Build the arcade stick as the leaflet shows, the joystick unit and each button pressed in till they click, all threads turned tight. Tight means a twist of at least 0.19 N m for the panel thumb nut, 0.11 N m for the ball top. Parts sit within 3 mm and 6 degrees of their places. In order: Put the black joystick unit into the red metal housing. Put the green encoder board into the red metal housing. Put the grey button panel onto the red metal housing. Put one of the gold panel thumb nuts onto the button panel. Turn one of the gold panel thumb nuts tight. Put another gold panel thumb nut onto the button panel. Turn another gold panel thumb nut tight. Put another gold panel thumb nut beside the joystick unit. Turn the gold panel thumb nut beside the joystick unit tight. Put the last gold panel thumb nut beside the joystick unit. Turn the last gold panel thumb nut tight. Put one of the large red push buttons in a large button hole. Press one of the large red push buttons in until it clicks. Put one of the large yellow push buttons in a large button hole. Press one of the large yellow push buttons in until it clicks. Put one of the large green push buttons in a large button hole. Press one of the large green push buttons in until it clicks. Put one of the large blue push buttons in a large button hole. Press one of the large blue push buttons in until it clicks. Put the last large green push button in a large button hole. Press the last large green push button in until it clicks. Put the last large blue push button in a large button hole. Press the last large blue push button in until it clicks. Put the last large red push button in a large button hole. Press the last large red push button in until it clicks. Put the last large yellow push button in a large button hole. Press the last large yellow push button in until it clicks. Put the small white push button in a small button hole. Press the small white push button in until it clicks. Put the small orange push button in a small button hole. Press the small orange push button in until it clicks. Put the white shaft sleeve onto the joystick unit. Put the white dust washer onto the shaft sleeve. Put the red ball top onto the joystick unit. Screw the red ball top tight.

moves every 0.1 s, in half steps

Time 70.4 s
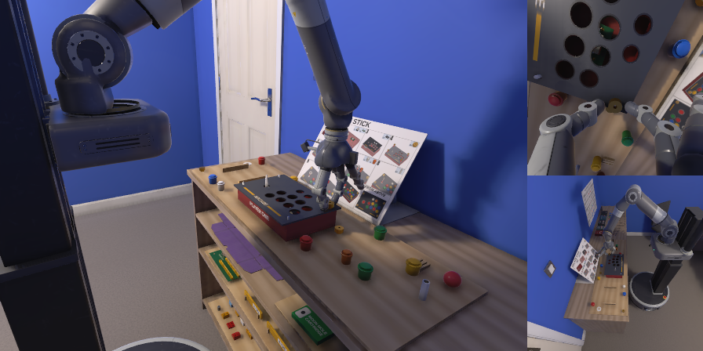C521 R547593446500600500559500581033t500470676i530624657m500527678r470625657e497441427

R500502500501396502500t500504500m500496500
R500500500500412500500m500495500
R498500501500432500500t500504500m500495500
R498500501500462500500t500504500m500495500
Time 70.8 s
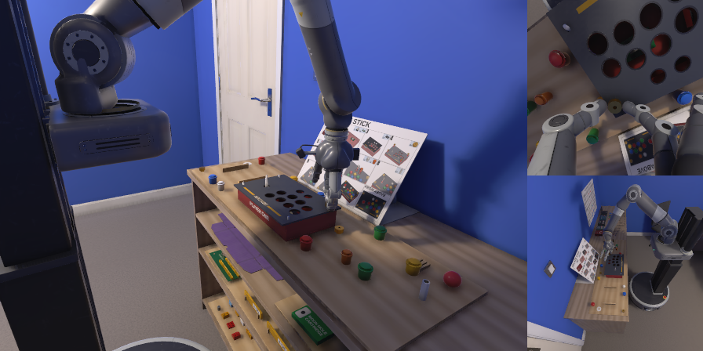C521 R547593446500600500501500600025t500474676i530624657m500522678r470625657e500441419

Rt500504500m500495500
Rt500504500m500495500
Rt500504500m500500499
R499500498500506500500t500505498m500490496r500499500
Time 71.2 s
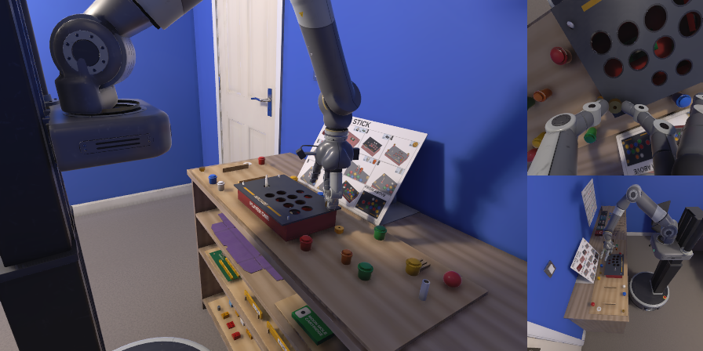C521 R547593446500600500500500600020t500477676i530624657m500521678r470624657e500441419

R500500500500528500500t500514495i500496503m500476490r500496503
R500500500500556500500t500522490i500492506m500463482r500493506
R500500500500584500500t500523489i500493506m500462480r500492506
R501500497500604500500t500524489i500492506r500492506
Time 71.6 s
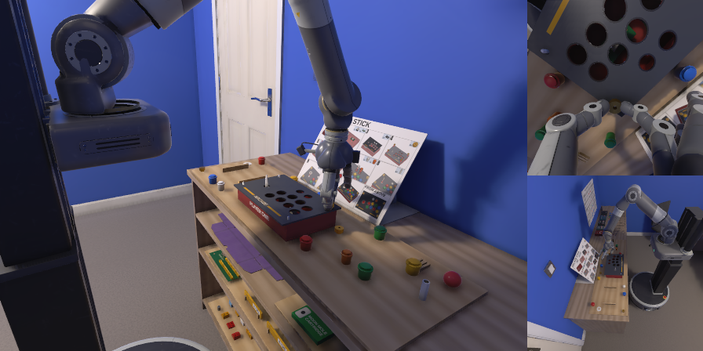C521 R547593446500600500549500587016t500479675i530618663m500519677r470616664e499441423

R501498497500610500500i500492506r500492506
R499498498500610500500i500492506r500492505
R499500498500612500500i500492505r500492505
R499500498500612500500i500492505r500492505
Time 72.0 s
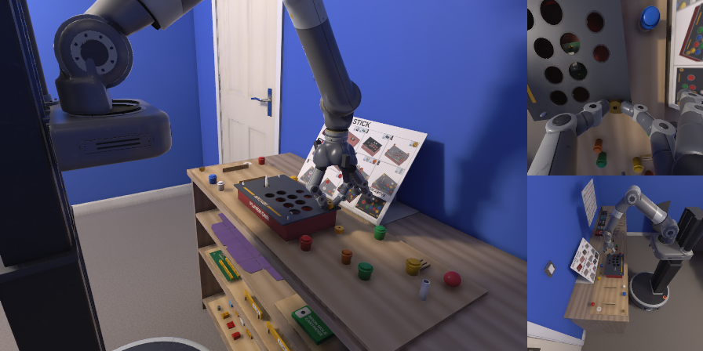C521 R547593446500600501598500520016t500479675i530607670m500519677r470607670e496441431

R499498498498610501500i500494504r500492505
R499498498498610501500i500494503r500492505
R498500497498610501500
R498500497500610500500
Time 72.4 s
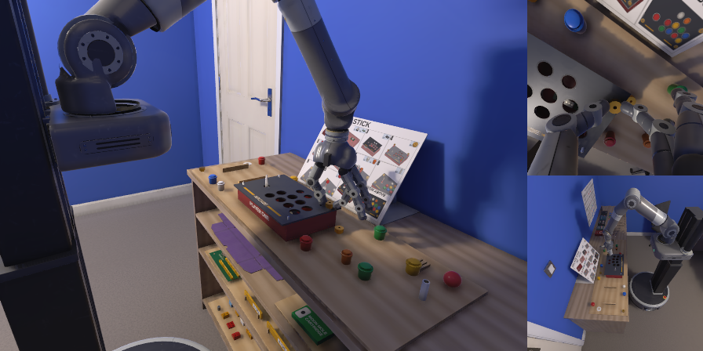C521 R547593446500600500579500439016t500479675i530600674m500519677r470599675e492443441

R498500497499610498500i500496502r500499500
R498500497498610501500
R498500497498610501500
R498500497500610500500i500498501r500498501
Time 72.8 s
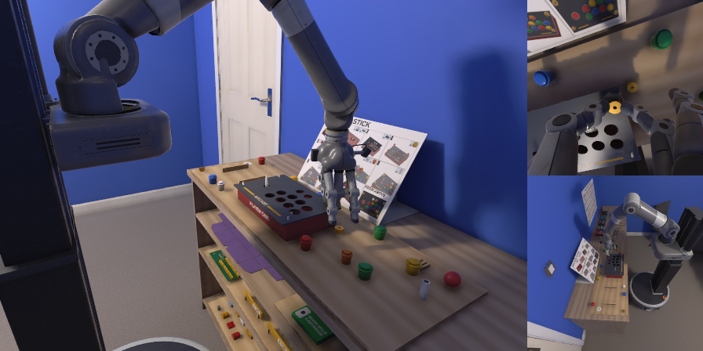C521 R547593446500600500506500400016t500479675i530597676m500518677r470598675e487446452

R496500498500612500500
R496500498498608501500
R498500497498590501500
R496500498500570500500
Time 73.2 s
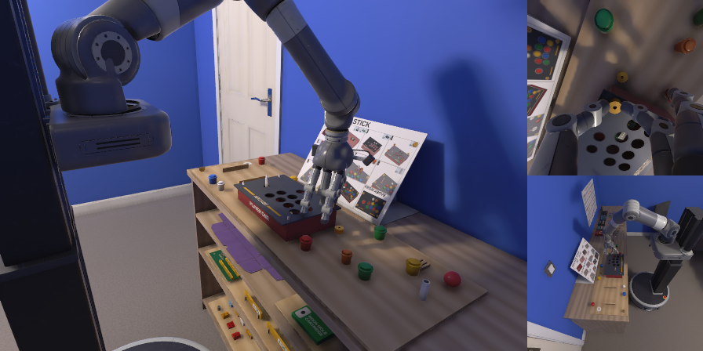C521 R547593446500600500436500423016t500479675i530596676m500518677r470596676e482451462

R496500498500540500500
hold
hold
R499500498500512500500
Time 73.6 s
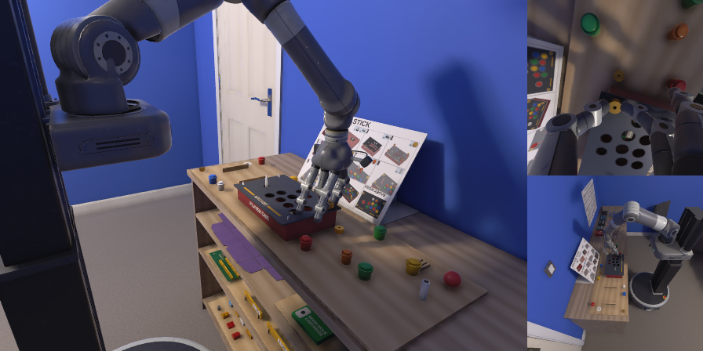C521 R547593446500600500427500431016t500479675i530596676m500518677r470596676e481453464

R499500498500526500500
R497500499498530501500
R497500499500530500500
R498500497500520500500
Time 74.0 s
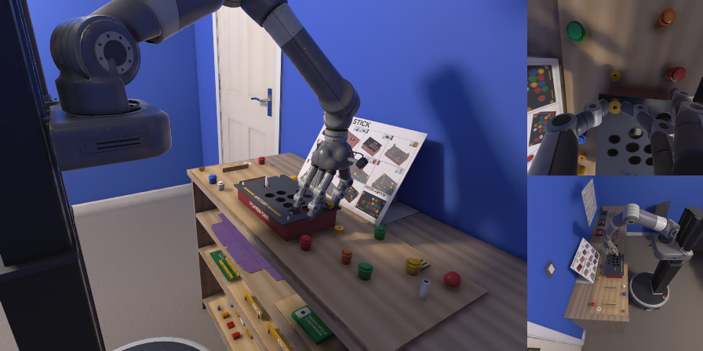C521 R547593446500600500415500448017t500479675i530596676m500518677r470596676e480455467

hold
hold
R499498498500500500500t500518493i500499500m500471487r500499500
Rt500506498m500490497r500499500
